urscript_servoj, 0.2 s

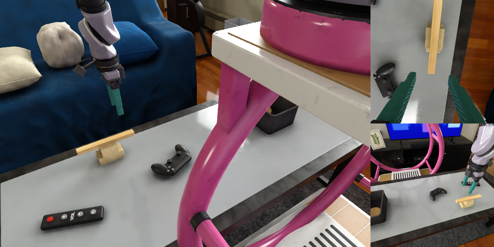R joints 69 79 -11 87 31 21 -111, 350 -657 206, 0 0 -100, 0 -100 0, 55. Camera 495 37 662, -39 -68 -62, -86 51 -1
servoj([1.2069, 1.3721, -0.1854, 1.5139, 0.5360, 0.3595, -1.9370])
rq_move(80)

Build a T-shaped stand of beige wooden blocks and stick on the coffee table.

servoj([1.2182, 1.3689, -0.1880, 1.5179, 0.5360, 0.3632, -1.9509])
